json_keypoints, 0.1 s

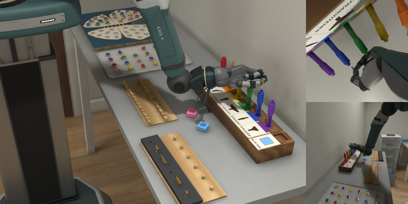R 413 629 159, 88 42 22, -44 90 2, 0, tips 18 38 107, 19 52 108, 7 45 63. Base. Camera 1246 5 747, -79 28 -55, 34 94 -1
{"arm": {"points": [307.9, 578.0, 133.2, 417.8, 619.8, 159.1, 409.0, 637.8, 159.4], "thumb": [17.7, 38.2, 106.6], "index": [19.1, 52.4, 108.1], "middle": [6.6, 44.7, 62.9]}, "base": [0.0, 0.0, 0.000]}

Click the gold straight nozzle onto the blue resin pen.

{"arm": {"points": [308.8, 578.0, 129.9, 418.9, 619.7, 155.0, 410.2, 637.7, 155.5], "thumb": [17.9, 43.6, 104.1], "index": [20.1, 47.1, 104.8], "middle": [6.6, 44.8, 63.6]}, "base": [0.1, 0.0, 0.000]}
